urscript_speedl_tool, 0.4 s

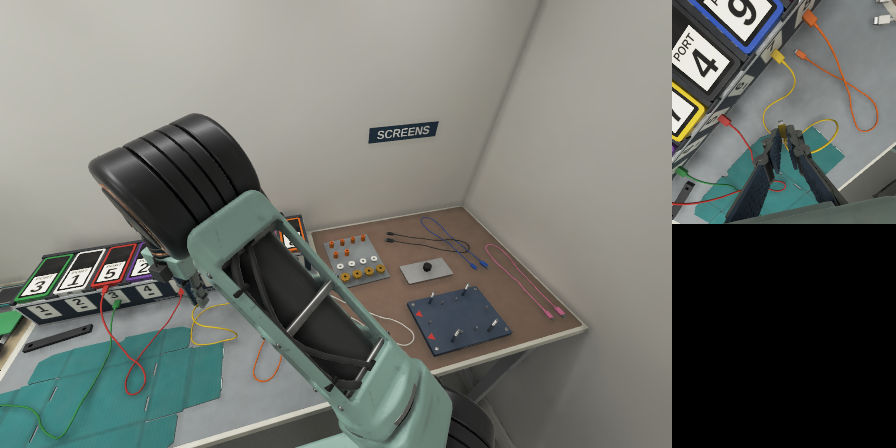R -345 580 387, 0 100 -1, 95 -1 -31, 11. Base. Camera 699, 0 65 76, 100 0 0

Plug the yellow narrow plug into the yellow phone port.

speedl(in_tool([0.039, -0.202, -0.010, 0.01, 0.00, -1.13]), a=5)
rq_move(255)
set_base([0.000, 0.000, 0.000])
